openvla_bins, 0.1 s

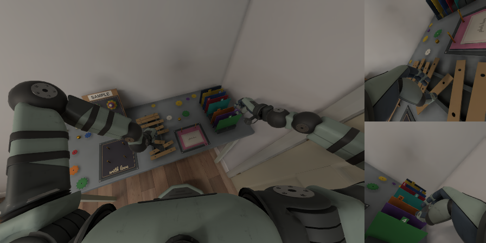R 267 -60 627, -29 26 92, -8 -97 24, 5, tips 12 27 104, 13 53 105, 5 36 62, -8 34 55. L -152 97 687, 0 53 85, -4 84 -53, 27, tips 12 -19 105, 20 -59 105, 6 -59 105, -9 -34 55. Base. Head -6 57. Camera 684, 0 -54 -84

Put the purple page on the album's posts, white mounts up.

135 122 138 115 132 127 16 128 128 128 128 128 128 128 128 128 128 128 128 128 129 130 128 129 130 86 128 128 128 128 128 128 128 128 128 128 128 128 128 128 128 128 128
